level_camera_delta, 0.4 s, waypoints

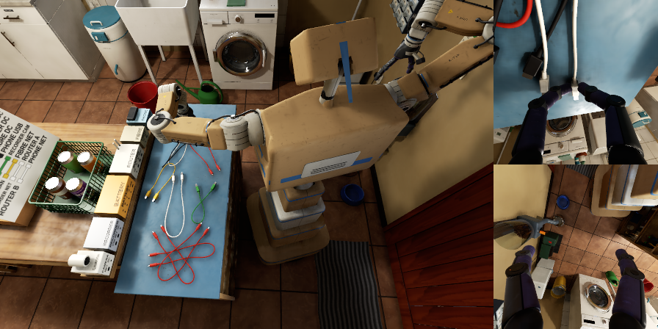R 594 784 850, 0 100 0, -97 0 -24, 126, tips 0 -74 146, 0 74 147. L -350 1059 852, -12 95 30, -99 -14 5, 6, tips 0 10 145, 0 -12 146. Base. Camera 1077, -3 88 48, 100 3 0

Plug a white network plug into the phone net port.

R500500500500500500500 L500495500500500500494t500492497i500514494 B500500500
